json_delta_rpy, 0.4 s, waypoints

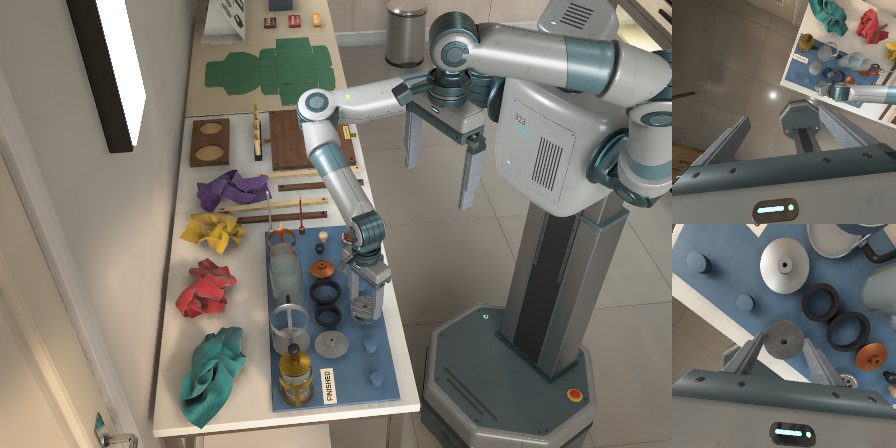R 537 -111 61, 1 0 -100, 8 -100 0, 74. L 583 142 647, 0 0 -100, 0 -100 0, 128. Base. Camera 1253 802 1377, -42 -61 -67, -82 57 -1

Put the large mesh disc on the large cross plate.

{"right": {"position": {"x": -1.1, "y": -1.6, "z": -2.0}, "rotation": {"roll": -0.4, "pitch": 0.3, "yaw": 0.0}, "grip": 0.56}, "left": {"position": {"x": 0.2, "y": 0.7, "z": -0.2}, "rotation": {"roll": 0.0, "pitch": -0.1, "yaw": 0.0}}, "base": {"forward": 0.6, "left": -0.5, "turn_left": 0.0}}
